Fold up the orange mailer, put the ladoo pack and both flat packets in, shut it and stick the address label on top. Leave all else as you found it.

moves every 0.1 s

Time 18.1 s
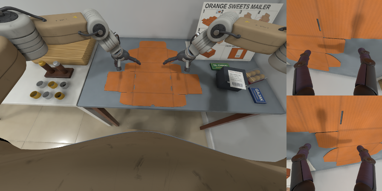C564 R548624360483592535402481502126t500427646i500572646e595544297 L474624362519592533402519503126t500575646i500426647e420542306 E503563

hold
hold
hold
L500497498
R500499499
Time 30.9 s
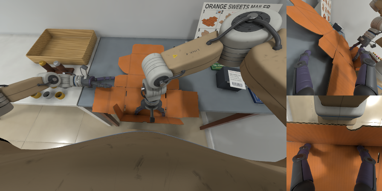C564 R508635286500599489400500503126t500427646i500573646e554540301 L454622328599512508514439422126t500574646i500426647e381573273 E503563

R501504500t500501500 L507499498500503500500
Ri500499501 L516499498500506499500
R501501499 L525499498500510498500
Rt500501500 L530500499500512497500
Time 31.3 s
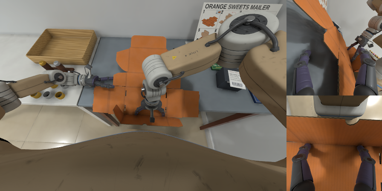C564 R508636286500599489400500503126t500427646i500573646e555541301 L460622328599510499506439421126t500574646i500426647e386573279 E503563

Ri500498501 L530499499500511498500
L531498498500507499500
R501497502501500500500 L531498497
R502486515507501500500 L527498497
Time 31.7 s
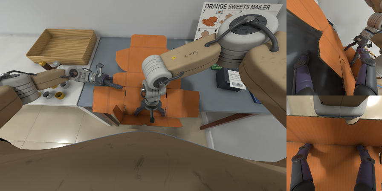C564 R508636286499599489400500503126t500427646i500573647e554541301 L472622327599508488496439421126t500574646i500426647e397574286 E503563

R503475531513502499500i500498500 L520499497
R503477543516501499500 L510499499
R503486549516500499500
R504499547512500499500i500501500
